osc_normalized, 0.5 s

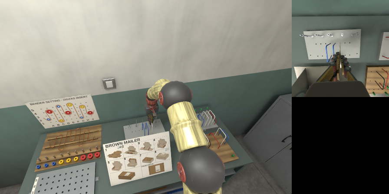R 706 -42 1033, 0 0 -100, 0 -100 0, 3. Base. Camera 61 170 1897, 72 -19 -67, -25 -97 0

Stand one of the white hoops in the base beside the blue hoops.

[-0.010, -0.001, -0.095, 0.000, 0.000, 0.000, 1.00, 0.000, 0.000, 0.000]
